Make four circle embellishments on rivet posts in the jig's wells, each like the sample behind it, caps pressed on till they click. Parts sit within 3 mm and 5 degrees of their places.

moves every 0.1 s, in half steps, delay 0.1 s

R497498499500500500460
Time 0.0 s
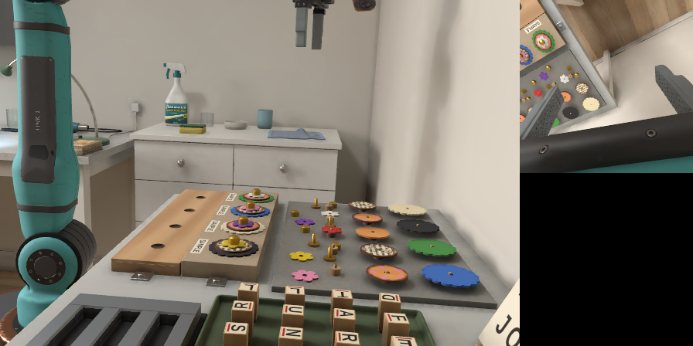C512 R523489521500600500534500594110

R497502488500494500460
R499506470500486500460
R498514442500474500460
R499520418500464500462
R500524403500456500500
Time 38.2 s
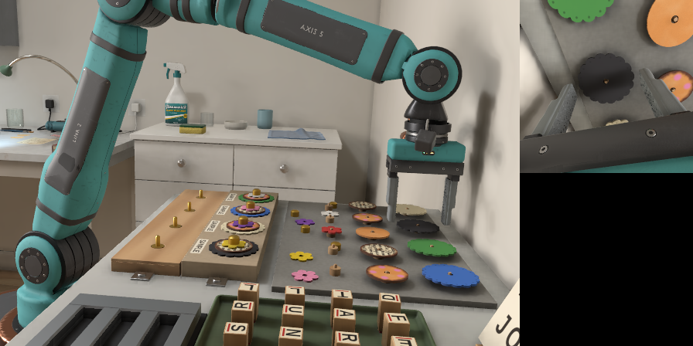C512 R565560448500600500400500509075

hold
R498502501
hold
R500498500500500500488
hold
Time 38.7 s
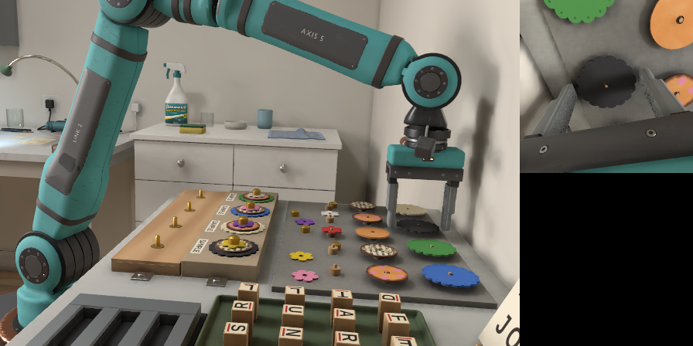C512 R565562448500600500400500509075

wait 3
R498498501500500500497
hold
hold
R498478501
R494458500
R473442492
R446440483
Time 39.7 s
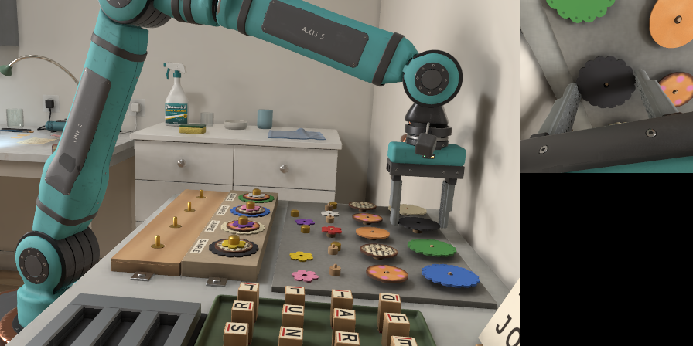C512 R565559448500600500400500509066

R413454471
R387470461
R372486457
R365494453
R363496454
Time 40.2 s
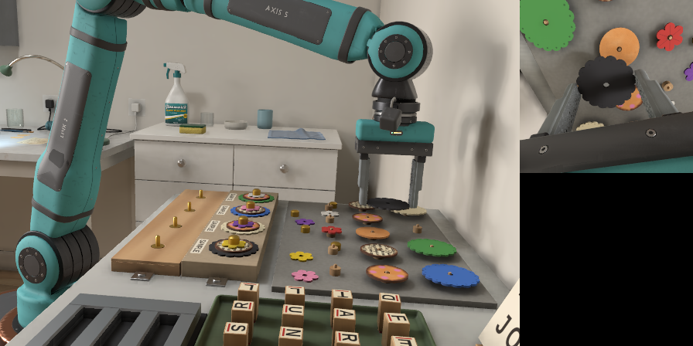C512 R548551442501600501400500509066

R360498453
R360498453
R362498452
R363498454
R363498454
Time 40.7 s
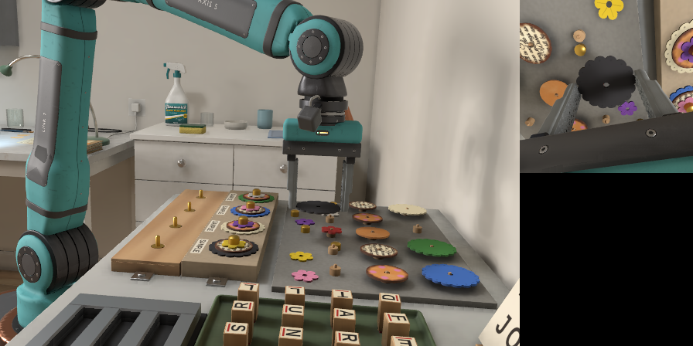C512 R520551433501600501400501509066

R361498455
R360498453
R362498452
R364498451
R370504455
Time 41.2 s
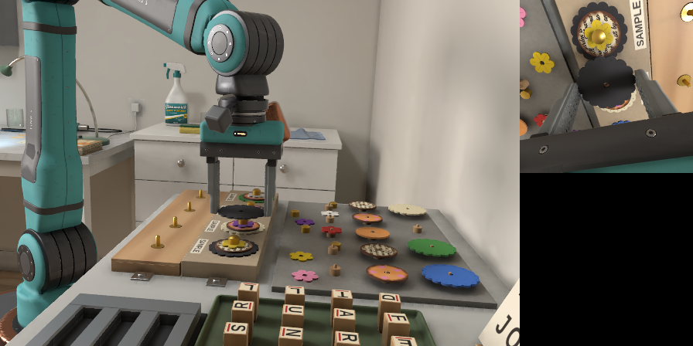C512 R492551423501600501400501509066

R380510460
R406522469
R428530477
R458526487
hold
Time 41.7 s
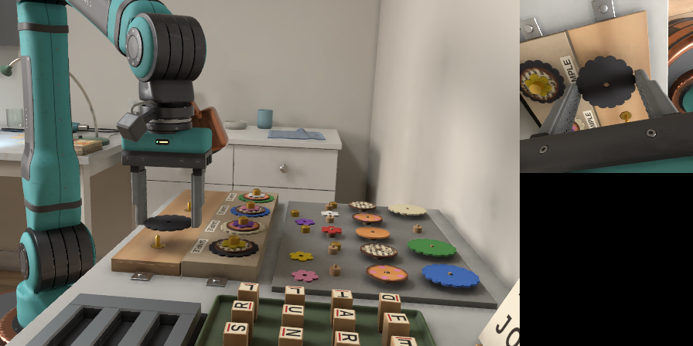C512 R469554416501600501400501509066

hold
hold
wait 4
R501496502
hold
hold
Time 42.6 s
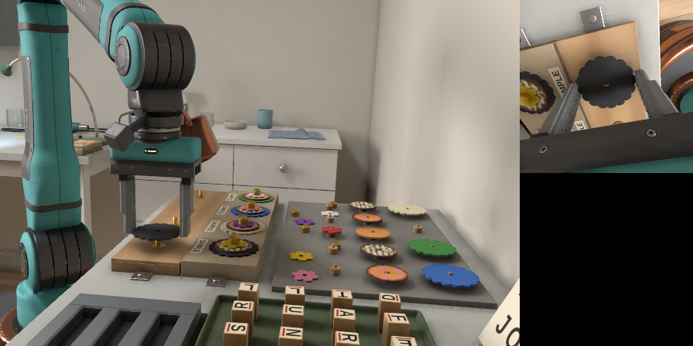C512 R466556415500600501400500509066

R499498503
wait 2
R499502503
R499504503
R499510503
R498512501
hold
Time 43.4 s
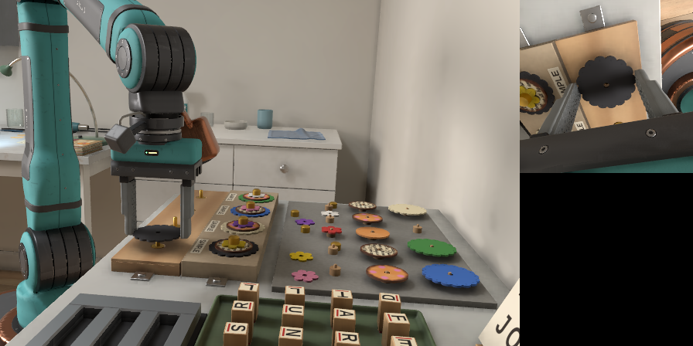C512 R467557415500600501400500509066

R498504501
hold
hold
R499508503
R499516503
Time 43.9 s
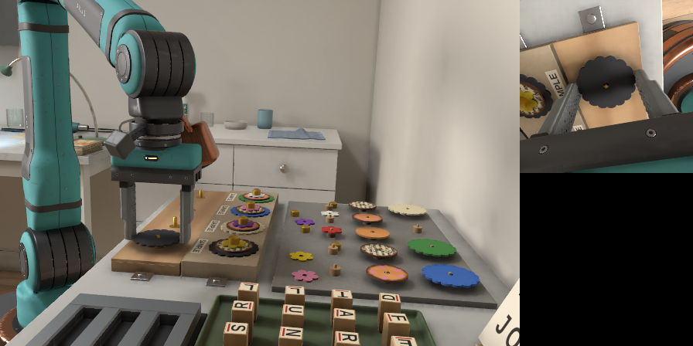C512 R466559415500600501400500509066

R499516503
R499508503500500500504
hold
hold
hold
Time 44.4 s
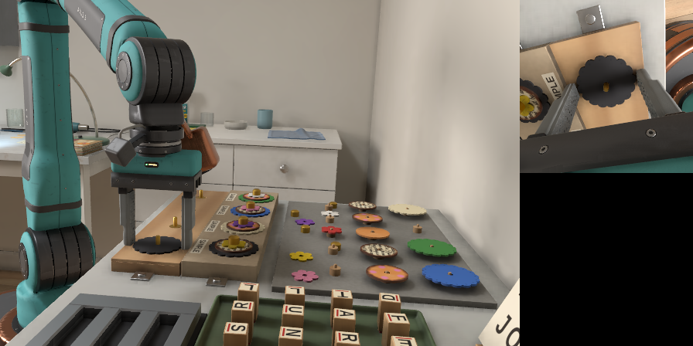C512 R466561415500600500400500509070

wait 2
R498478501
R503456503
R521442515
R547446531500500500505
R578462548
R600476561
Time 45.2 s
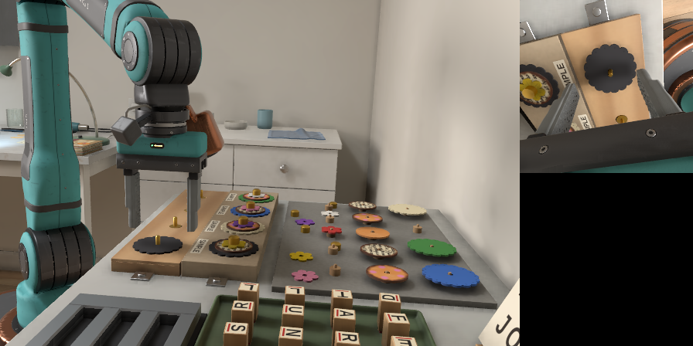C512 R469554417500600501400500509073

R615488570
R621494574
R623496575
R626496576499500498500
R626498576
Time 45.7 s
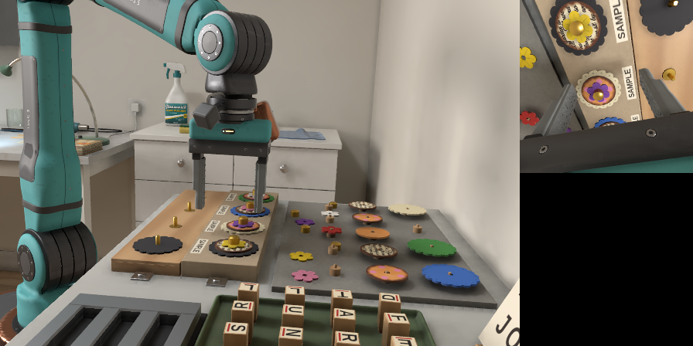C512 R490551428499600500400499509075

R626498576
R626498576
R626498576
R626498576
R625498575
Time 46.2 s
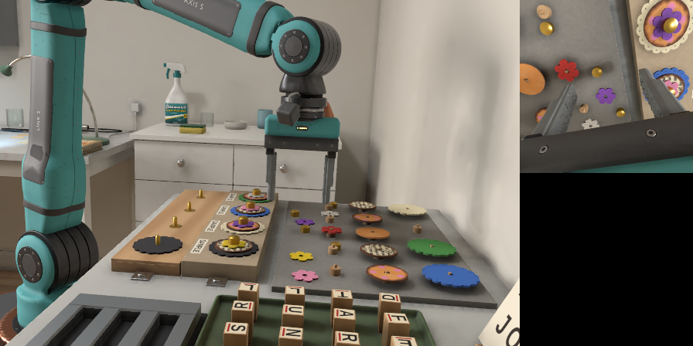C512 R519551445499600500400499509075

R625498575
R625498575
R626498576
R625498575
R617506571
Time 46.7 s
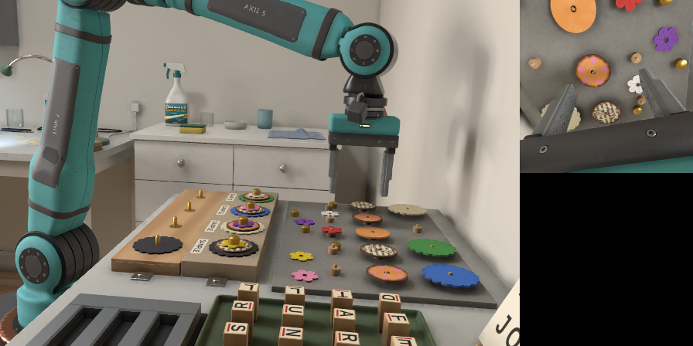C512 R545551460499600500400499509075

R607516562
R586532552
R563542537
R535534523
hold
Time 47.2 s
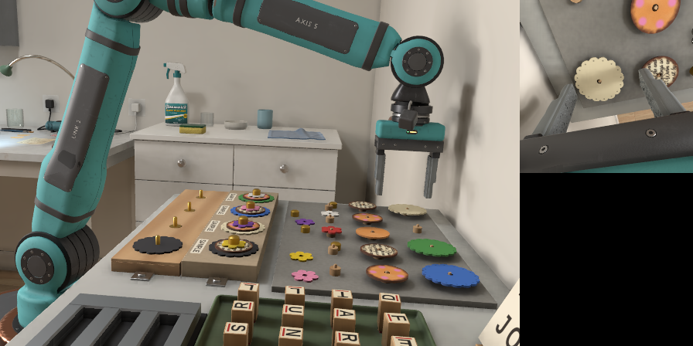C512 R566555472499600500400499509075

hold
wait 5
R497498499
hold
hold
R497508499
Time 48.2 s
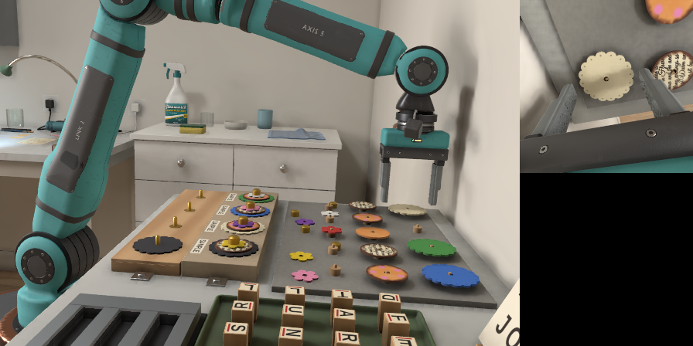C512 R568558473500600500400500509075

R497518499
R497520499
R497516499
hold
hold
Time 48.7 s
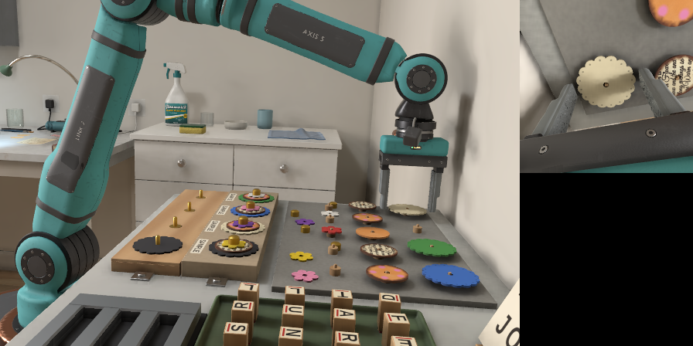C512 R568561473500600500400500509075

hold
R500496500500500500488
hold
hold
R498498501
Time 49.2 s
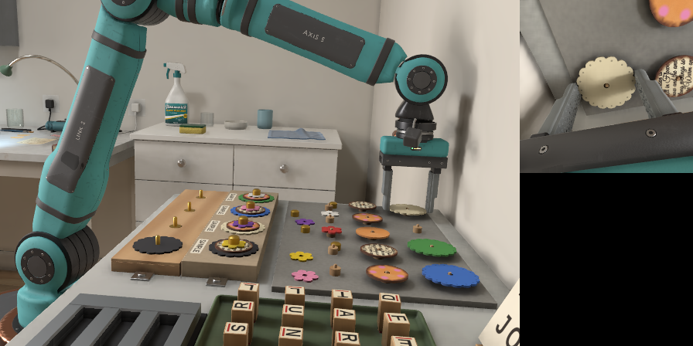C512 R568561473500600500400500509066

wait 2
R498478501
R493458499
R472442490
R444442479
R411456467
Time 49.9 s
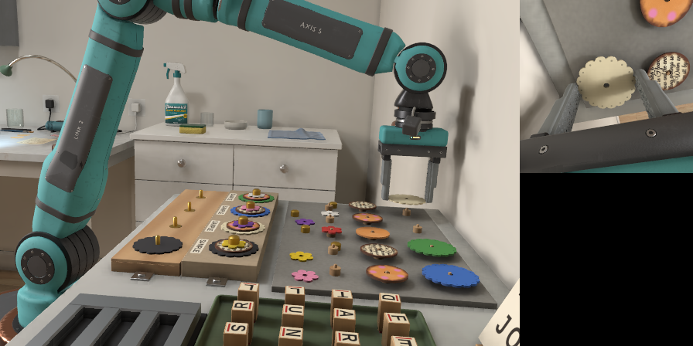C512 R566555473500600500400500509066

R388470459
R373484452
R365494449
R361498448
R361498448
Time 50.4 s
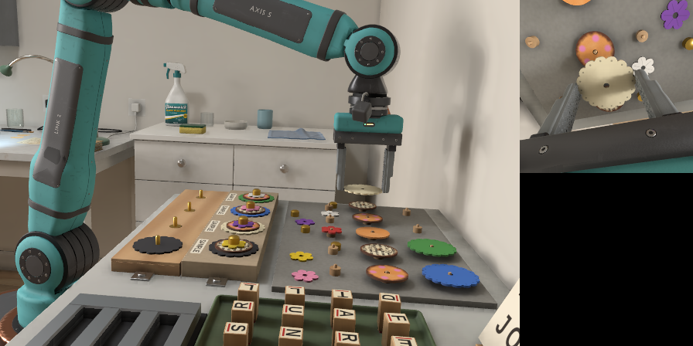C512 R542551464500600500400500509066

R361498450500498500500
R361498448
R361498448
R361498448
R361498448
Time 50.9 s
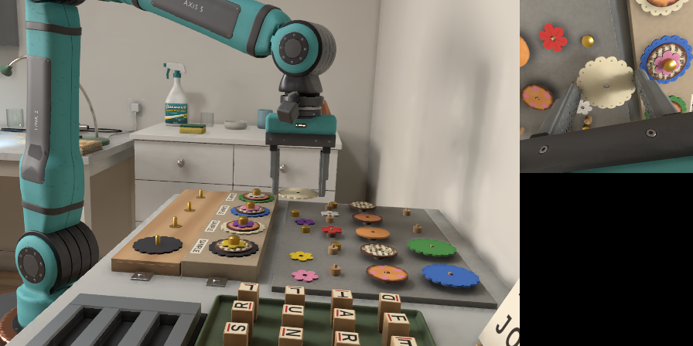C512 R514551453501600501400501508066

R361498448
R361498448
R363498450
R368504452
R381510455
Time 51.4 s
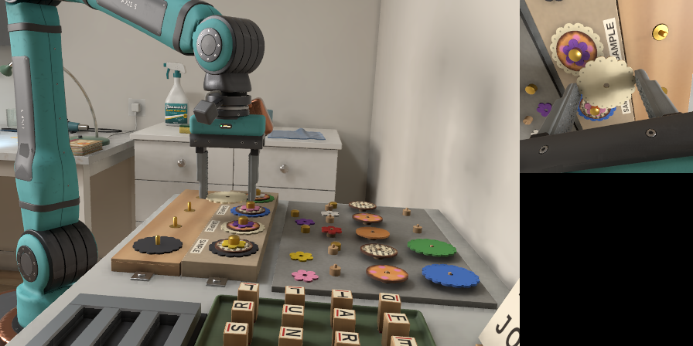C512 R485551443501600501400501508066

R404522465
R429530475
R457524485
hold
R493502499
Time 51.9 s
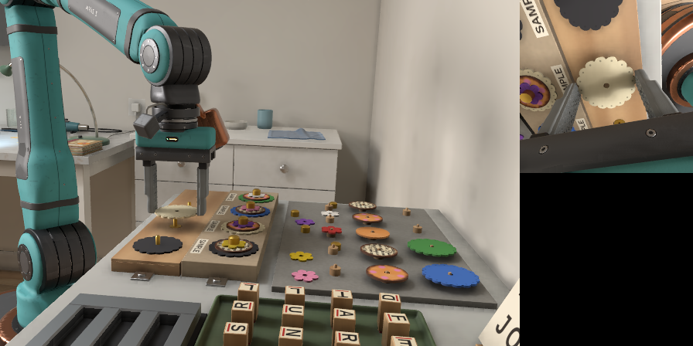C512 R469556437501600501400501508066

hold
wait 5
R501500502
R501504502
R499510503
R498512501
